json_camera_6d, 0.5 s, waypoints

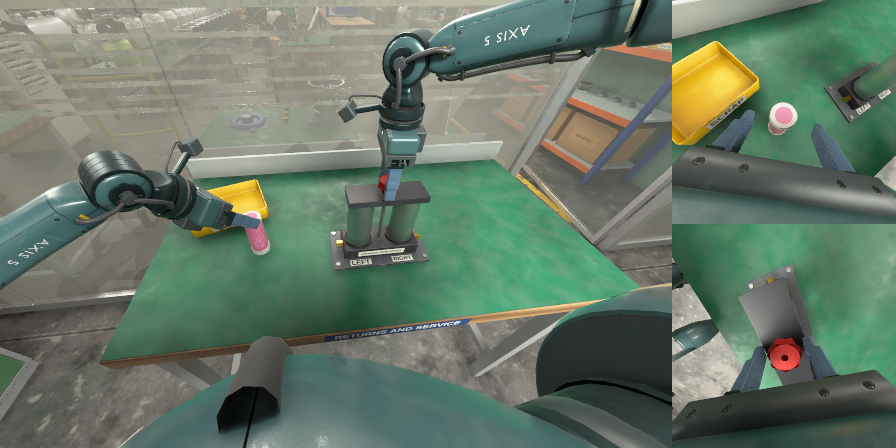R 101 -77 475, 0 71 70, 1 -70 71, 52. L -201 -20 497, 37 16 91, 83 39 -40, 80. Base. Head -14 45. Camera 470, 0 -71 -70
{"right": {"position": [0.101, -0.077, 0.475], "rotation": [-1.000, -0.009, 0.007, 0.011, -0.701, 0.713], "gripper": 0.052}, "left": {"position": [-0.201, -0.020, 0.497], "rotation": [0.425, -0.905, -0.010, 0.826, 0.392, -0.405], "gripper": 0.080}, "base": [0.000, 0.000, 0.000], "head": [-0.245, 0.782]}

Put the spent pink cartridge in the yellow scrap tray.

{"right": {"position": [0.104, -0.077, 0.475], "rotation": [-0.456, 0.626, -0.633, -0.890, -0.317, 0.328], "gripper": 0.052}, "left": {"position": [-0.201, -0.020, 0.498], "rotation": [0.425, -0.905, -0.009, 0.826, 0.392, -0.405], "gripper": 0.080}, "base": [0.000, 0.000, 0.000], "head": [-0.245, 0.782]}
